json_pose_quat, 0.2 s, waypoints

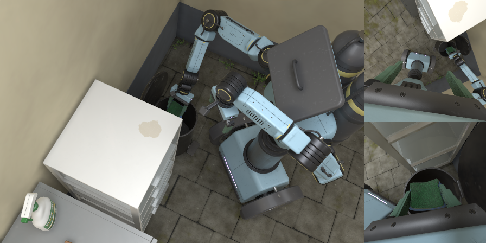R 359 -352 468, 38 31 -87, 59 -81 -3, 69. L 355 -39 1095, 0 0 -100, 0 -100 0, 110. Camera 741 375 2312, -20 -33 -92, -94 35 8
{"right": {"position": [0.359, -0.352, 0.468], "rotation": [0.093, -0.920, -0.297, -0.239], "gripper": 0.069}, "left": {"position": [0.355, -0.039, 1.095], "rotation": [0.000, 1.000, 0.000, 0.000], "gripper": 0.110}}

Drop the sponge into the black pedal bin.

{"right": {"position": [0.347, -0.356, 0.433], "rotation": [0.096, -0.921, -0.301, -0.230], "gripper": 0.068}}
